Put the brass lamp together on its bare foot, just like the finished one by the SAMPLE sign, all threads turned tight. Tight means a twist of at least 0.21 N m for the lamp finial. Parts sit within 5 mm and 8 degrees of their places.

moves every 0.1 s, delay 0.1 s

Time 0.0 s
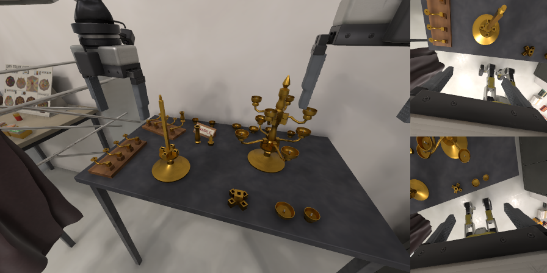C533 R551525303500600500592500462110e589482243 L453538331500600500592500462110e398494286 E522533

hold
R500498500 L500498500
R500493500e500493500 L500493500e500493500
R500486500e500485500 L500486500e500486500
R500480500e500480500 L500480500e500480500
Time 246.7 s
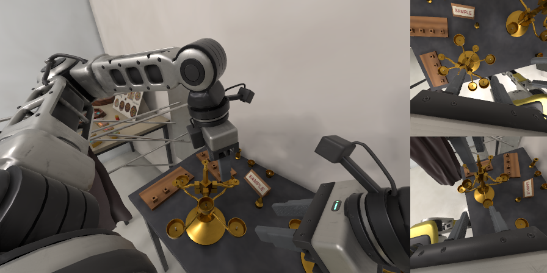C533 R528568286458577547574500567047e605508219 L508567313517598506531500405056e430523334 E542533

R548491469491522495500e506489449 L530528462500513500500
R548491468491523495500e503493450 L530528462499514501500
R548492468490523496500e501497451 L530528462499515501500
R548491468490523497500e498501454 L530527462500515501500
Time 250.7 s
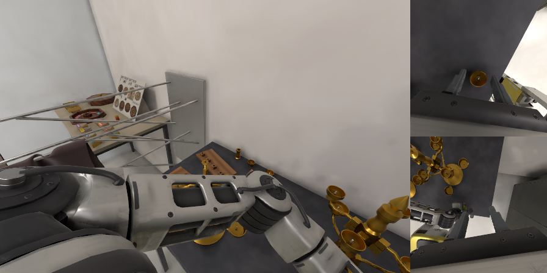C533 R603552233507598518593500463047e603521155 L568638235507600495443500418056e523564294 E542533

hold
hold
hold
L500500500500500500460
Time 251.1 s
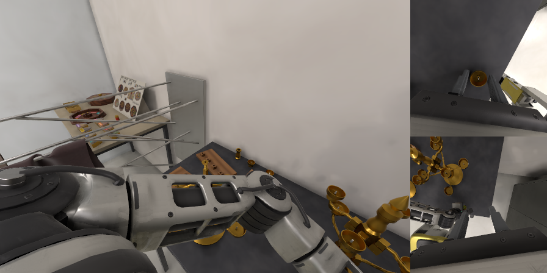C533 R603552233507598518593500463047e603521155 L568638235507600495443500418043e523564294 E542533

L500500500500500500460
L500500500500500500490
L500500500500500500490
L500499500500500500490
L500494500
L500488500
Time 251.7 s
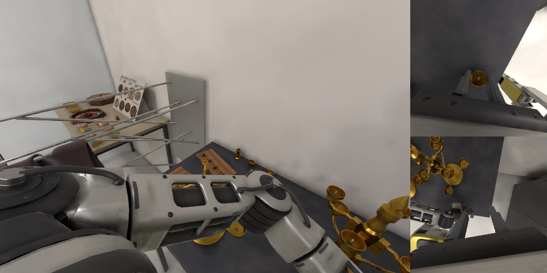C533 R603552233507598518593500463047e603521155 L568637235507600495443500418035e523564294 E542533

L500481500
L500478500
L500486501
L500495500
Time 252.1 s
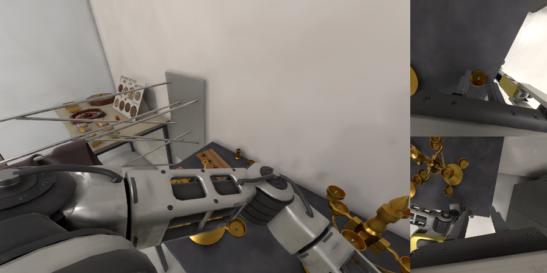C533 R603552233507598518593500463047e603521155 L568629235507600495443500418035e523560296 E542533

hold
L500500500
L499498502
L493487511500498500500
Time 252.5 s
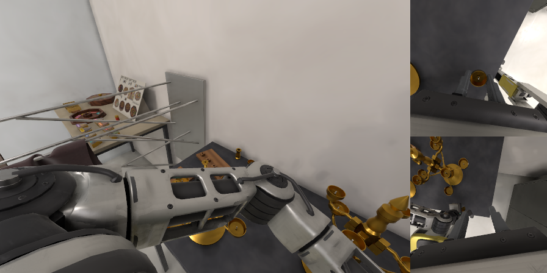C533 R603552233507598518593500463047e603521155 L568629235507600495443500418035e523560296 E542533

L487474521500496500500
L482467530500494500500
L479466534500492500500
L477466536500490501500e478479537
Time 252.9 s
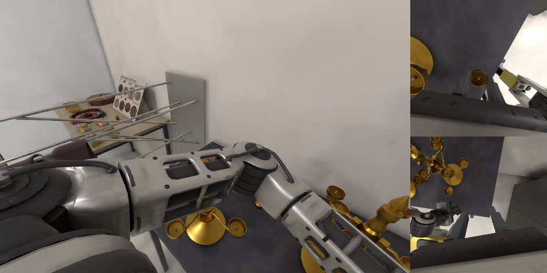C533 R603552233507598518593500463047e603521155 L562617246508600496449500414035e520556306 E542533

L477467537500489501500
L477467538500488501500
L476467538500487501500
L476467537500486501500
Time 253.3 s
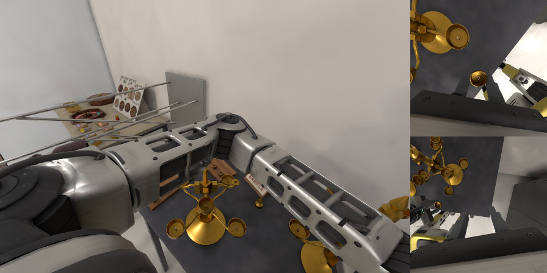C533 R603552233507598519593500463047e603521155 L550601264509600497467500406035e505546325 E542533

L477467537500486501500
L477466538500486500500
L477467538500485500500
R500500500 L477468539500485501500
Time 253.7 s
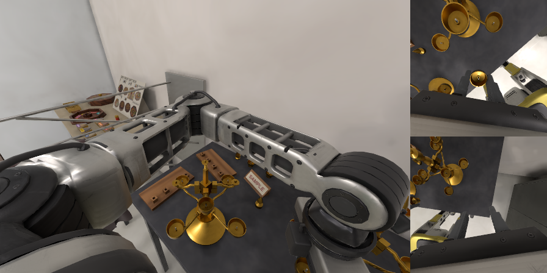C533 R603552233507598519593500463047e603521155 L541588278510600498485500401035e493540334 E542533

L478470541501485501500e458481514
L480474544501485501500
L483478548500485501500
L487484551500485500500
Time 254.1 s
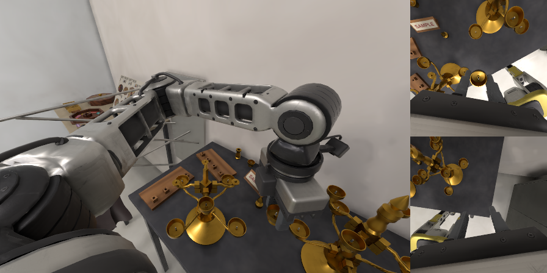C533 R603552233507598518593500463047e603521155 L532575297509600501508500400035e474533340 E542533

L489490553500485500500
L488495554500486501500
L485499552500487500500
L477500549501488500500
